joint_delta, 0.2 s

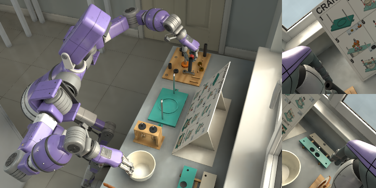R joints 142 99 -74 114 94 -85 11, 405 -432 253, 0 0 -100, 100 9 0, 96, tips 15 -12 123, 21 106 124, 4 106 125, -13 107 122. L joints 123 58 -73 95 75 -72 26, 615 269 180, 0 0 -100, -98 19 0, 6, tips 15 -33 124, 15 -62 125, 6 -45 63, -10 -43 56. Torso joints 305. Base. Camera 696 -943 1287, -20 63 -75, 98 20 -8

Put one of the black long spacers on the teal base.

R498502497502499504500500 L531469482562486465594494t501488496i502512496m500500500r500501501 T502
